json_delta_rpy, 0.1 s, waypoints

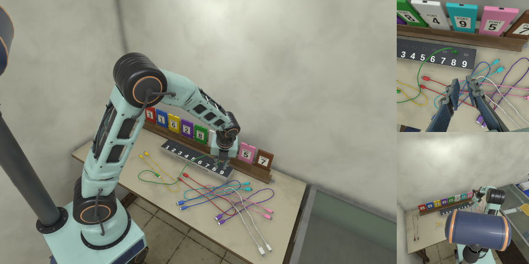R 510 -67 151, 23 18 -96, 60 -80 0, 19. Base. Camera -59 -457 865, 57 53 -62, 70 -72 3

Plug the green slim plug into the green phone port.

{"arm": {"position": {"x": -32.4, "y": 67.6, "z": -2.9}, "rotation": {"roll": -9.4, "pitch": 12.2, "yaw": 13.7}}, "base": {"forward": -0.3, "left": -0.2, "turn_left": 0.0}}
